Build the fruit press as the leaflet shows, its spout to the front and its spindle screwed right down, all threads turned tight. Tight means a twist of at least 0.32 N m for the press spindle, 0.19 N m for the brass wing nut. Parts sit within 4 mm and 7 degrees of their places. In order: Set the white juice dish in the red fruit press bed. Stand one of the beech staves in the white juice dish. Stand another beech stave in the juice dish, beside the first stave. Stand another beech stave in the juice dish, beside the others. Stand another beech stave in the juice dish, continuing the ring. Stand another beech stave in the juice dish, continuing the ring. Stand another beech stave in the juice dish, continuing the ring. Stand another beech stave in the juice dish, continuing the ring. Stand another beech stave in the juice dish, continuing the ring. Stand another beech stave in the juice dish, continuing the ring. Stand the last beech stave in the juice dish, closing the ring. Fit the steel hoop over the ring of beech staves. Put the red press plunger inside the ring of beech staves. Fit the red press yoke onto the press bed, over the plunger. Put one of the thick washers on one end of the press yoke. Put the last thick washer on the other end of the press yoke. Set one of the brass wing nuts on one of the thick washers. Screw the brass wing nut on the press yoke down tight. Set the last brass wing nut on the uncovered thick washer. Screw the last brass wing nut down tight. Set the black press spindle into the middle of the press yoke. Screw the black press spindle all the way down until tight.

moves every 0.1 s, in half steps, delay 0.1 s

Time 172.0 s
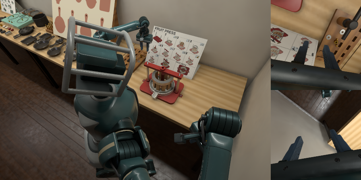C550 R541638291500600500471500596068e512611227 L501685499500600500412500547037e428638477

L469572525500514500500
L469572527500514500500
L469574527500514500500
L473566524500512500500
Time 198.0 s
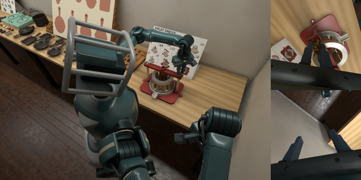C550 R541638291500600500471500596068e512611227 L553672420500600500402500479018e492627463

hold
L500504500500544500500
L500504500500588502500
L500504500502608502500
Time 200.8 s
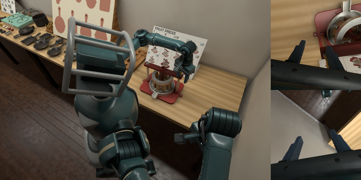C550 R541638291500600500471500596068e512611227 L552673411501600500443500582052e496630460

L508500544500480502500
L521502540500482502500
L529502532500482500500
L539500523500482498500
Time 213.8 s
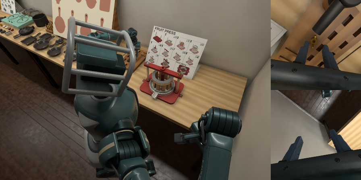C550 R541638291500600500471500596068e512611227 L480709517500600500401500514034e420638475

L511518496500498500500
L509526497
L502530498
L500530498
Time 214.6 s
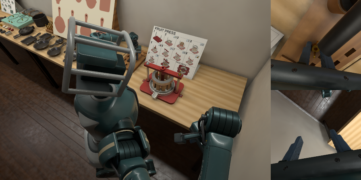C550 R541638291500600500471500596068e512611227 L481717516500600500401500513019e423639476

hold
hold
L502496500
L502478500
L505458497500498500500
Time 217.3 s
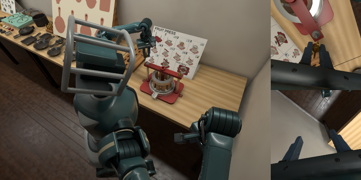C550 R541638291500600500471500596068e512611227 L504663455500600500402500479018e437634479

L506520491
L506524487502500500500
L506524487
L504520491
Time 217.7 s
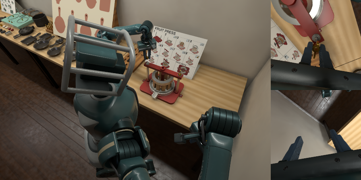C550 R541638291500600500471500596068e512611227 L505668453500600501402500479018e438635479

L503516494
L500514498
L500512500
L500512500
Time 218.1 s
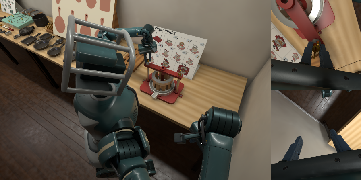C550 R541638291500600500471500596068e512611227 L505671452500600501402500479018e438636479

L500514500
L500514500
L500512500
L500508500
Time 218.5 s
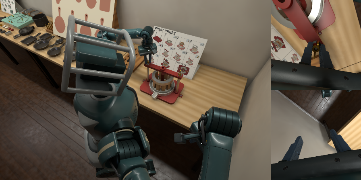C550 R541638291500600500471500596068e512611227 L505674452500600501402500479018e437636479

hold
hold
L500508500500544502500
L500508500502588502500
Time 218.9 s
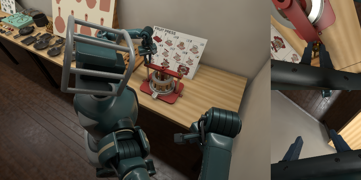C550 R541638291500600500471500596068e512611227 L505674452500600501401500490018e437636479

L502508500500608502500
L502508500500610502500
L502508500500612502500
L502508500500608502500
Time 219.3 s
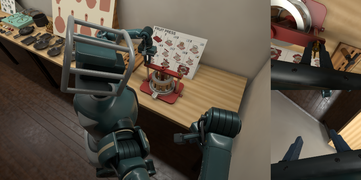C550 R540638291500600500471500596068e512611227 L505674452501600501429500571018e437636479

L502508500500608502500
L502508498500602502534
L502508498500566500500
hold
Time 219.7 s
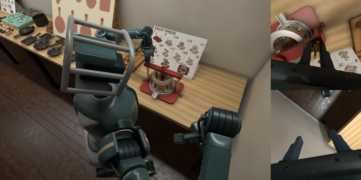C550 R541638291500600500471500596068e512611227 L505675452502600500478500597030e436637479

L500498500500504500500
L500498500
hold
L504500501
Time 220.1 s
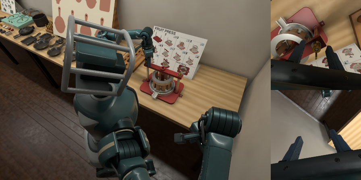C550 R541638291500600500471500596068e512611227 L505675452502600500480500598052e436637479

L519494493500492502500
Re500500500 L538490482500484502500e552494503
L541492473500482502500
L532496467500482500500
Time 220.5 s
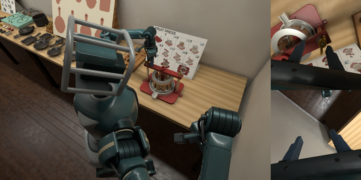C550 R541638291500600500471500596068e512610227 L512673449500600500471500596052e445636479

L515500464500480500500
L503500462500480500500
L487500469500482500500
L475500479500482500500
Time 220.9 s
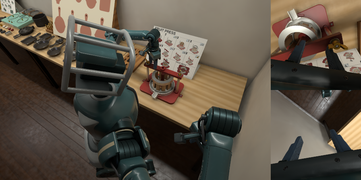C550 R541638291500600500471500596068e512610227 L513673442500600500458499591052e450636479

L466500488498480500500
L464500496498480500500
L465500512500482500500
L474500530500482500500
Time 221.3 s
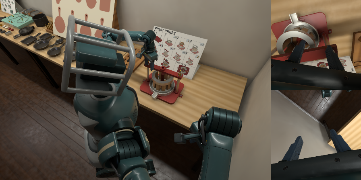C550 R541638291500600500471500596068e512611227 L506673441500600500446500584052e443636479

L491500541500480500500
L508502544500480500500
L522502538500482500500
L529502532500482500500
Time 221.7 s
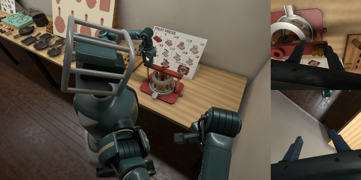C550 R541638291500600500471500596068e512611227 L506673449500600500435501576052e439636479

L539500523502480500500
L545500512502480500500
L544500494500482500500
L534500480500482500500
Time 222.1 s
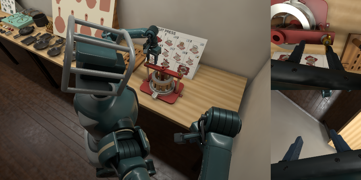C550 R541638292500600500471500596068e512611227 L514673452500600500425500566052e447637479

L518500469500482498500
L500500464500480498500
L488500465500482500500
L481500472500482500500
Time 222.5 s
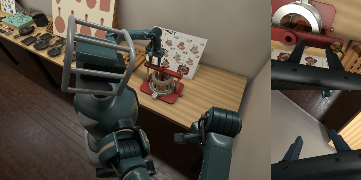C550 R541638292500600500471500596068e512611227 L516673445500600500416500555052e451637479

L473500483500480500500
L464500496500480500500
L463500514500482500500
L467500525500482500500
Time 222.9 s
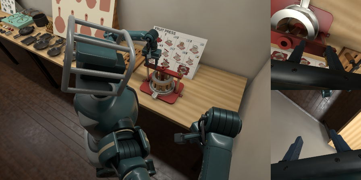C550 R541638291500600500471500596068e512611227 L509673444500600501410500543052e445636479

L480500519
L493500507
hold
hold
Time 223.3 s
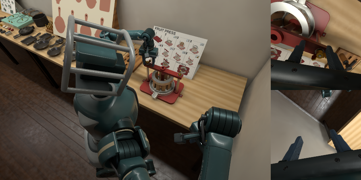C550 R541638291500600500471500596068e512611227 L507673446500600500408500538052e442636479

L505500519500492500500
L509500538500484500500
L516500548500480500500
L519502542500480500500
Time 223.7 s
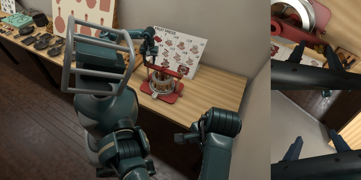C550 R541638291500600500471500596068e512611227 L508673452500600500404500529052e441636479

L529502530500482500500
Re500500500 L538500515500482500500e532494502
L539500497500482500500
L536500482500480498500
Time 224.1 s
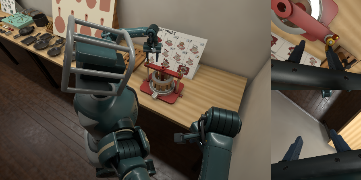C550 R541638292500600500471500596068e512611227 L515673456499600500401500516052e446636479

L521500471500480498500
L506500467500480498500
L492500464500482500500
L486500467500482500500
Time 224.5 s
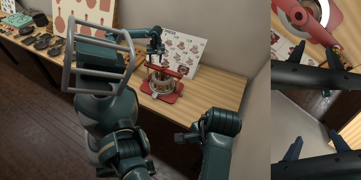C550 R541638292500600500471500596068e512611227 L517674449500600500400500502052e450636479

L473500479500482500500
L463500493500482500500
L459500513500480500500
L466500529500480500500
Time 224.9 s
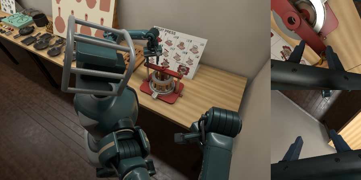C550 R541638291500600500471500596068e512611227 L511674448500600500401500488052e445636479

L477500539500480502500
L489500541500482502500
L500502545500482500500
L510502545500482500500
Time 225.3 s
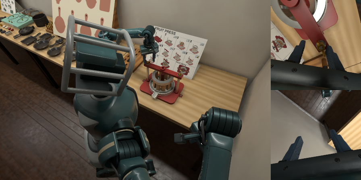C550 R541638291500600500471500596068e512611227 L508674456500600500403500474052e438636479

L524500535500482500500
L535500520502480500500
L537500498502480498500
L532500481500482498500
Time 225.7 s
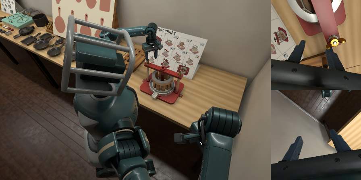C550 R541638292500600500471500596068e512611227 L514674460500600500408500461052e443636479

L523500472500482500500
L515500470500480500500
L502500468500480500500
L486500467500482500500
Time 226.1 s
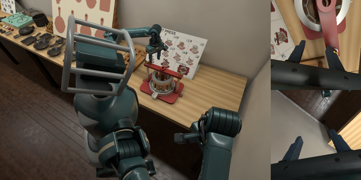C550 R541638291500600500471500596068e512611227 L517674454500600500414500448052e448636479

L470500474500482500500
L460502487500480500500
L460500507498480500500
L466500520498482500500
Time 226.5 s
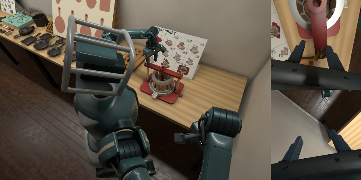C550 R541638291500600500471500596068e512611227 L510674452500600500422500437052e442636479

L472500511500478500500
L477500494500470500500
L486500489500442500500
L495500495500416500500
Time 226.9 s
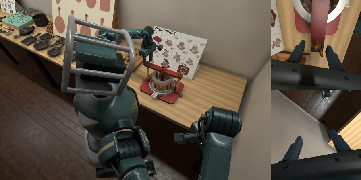C550 R541638291500600500471500596068e512611227 L505674452500600500442500419052e437636479

L500500500500402500500
L500500500500406500500
L500500500500440500500
L500500500500478500500
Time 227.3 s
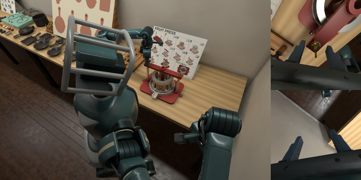C550 R541638291500600500471500596068e512611227 L505674452500600500498500400052e437636479

hold
hold
L500500500500500500460
L500500500500500500460
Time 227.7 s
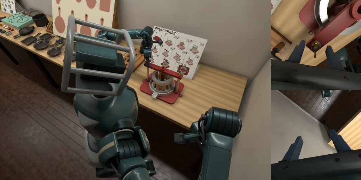C550 R541638291500600500471500596068e512611227 L505674452500600500500500400048e437636479

L500500500500500500460
L500500500500500500461
hold
hold
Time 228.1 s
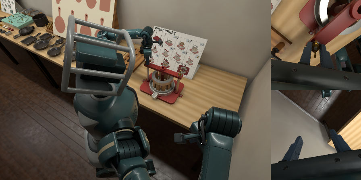C550 R541638292500600500471500596068e512611227 L505674452500600500500500400018e437636479

hold
hold
L500500500500508500500
L500500500500540500500
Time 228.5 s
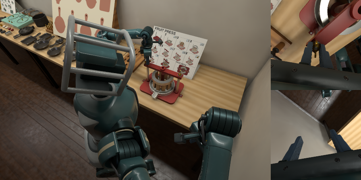C550 R541638292500600500471500596068e512611227 L505674452500600500494500400018e437636479

L500500500500576500500
L500500500500594500500
L500500500500598500500
Re500500500 L500500498500598502500e500494500
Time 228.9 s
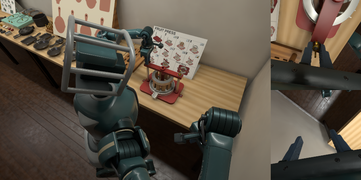C550 R541638291500600500471500596068e512611227 L505674452500600500440500420018e437637479

L500500498500596502500
L500500498500598500500
L500500498500600500500
L500500500500598502500
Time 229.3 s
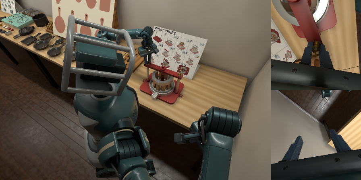C550 R541638291500600500471500596068e512611227 L505674452500600500401500487017e437636479

L500500500500598502500
L500500500500596500500
L500500500500598500500
L500500500500600500500
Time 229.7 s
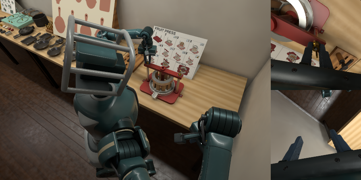C550 R541638291500600500471500596068e512611227 L505674452500600500416500554017e437636479

L500500500500594502500
L500500500500562502500
hold
L500500500500508500500
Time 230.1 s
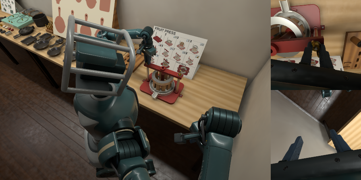C550 R541638291500600500471500596068e512611227 L505674452500600500438500579018e437636479

hold
L500500500500504500520
hold
hold
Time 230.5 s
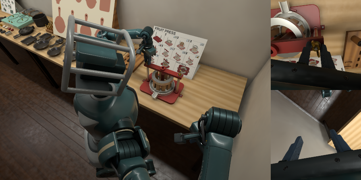C550 R541638291500600500471500596068e512611227 L505674452500600500439500580033e437636479

hold
L500496500
L500480500
L497462504500496500500
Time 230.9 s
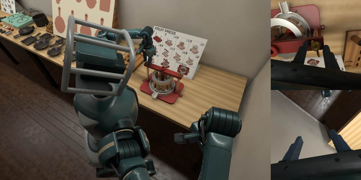C550 R541638292500600500471500596068e512611227 L505672452500600500440500580038e437636479

L481460525500490500500
L463468550500486500503
L446482576500484500500
L435494590500480500503
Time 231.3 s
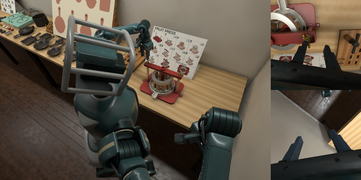C550 R541638291500600500471500596068e512611227 L498666462500600500433500574041e429635477

L431504593500480502500e419504477
L433510590500480500500e429506477
L441524579502482500500e441508479
L452536565502486500500
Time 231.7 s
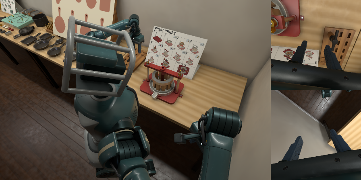C550 R541638292500600500471500596068e512611227 L485668480500600500423501564044e413636472

L463550550502490502500
L470560541500492502503
L476564534500492500500
L478564531
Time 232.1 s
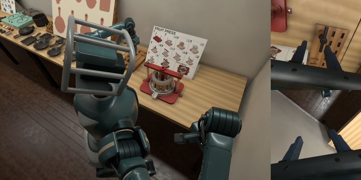C550 R541638291500600500471500596068e512611227 L477682490500600499419500558047e407636469

L482554523502494500500
L487540518
L492522509
hold
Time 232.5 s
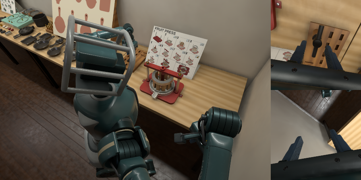C550 R541638291500600500471500596068e512611227 L475689493500600500417500556047e405635467

hold
hold
L500516500
L500534502
L500542502
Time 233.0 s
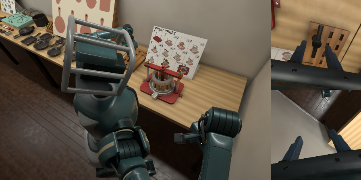C550 R541638291500600500471500596068e512611227 L475692493500600500417500556047e405635467

L500538500500500498460e498506500
L500522500500500498460
L500508500500500498460
L498500500500500500462
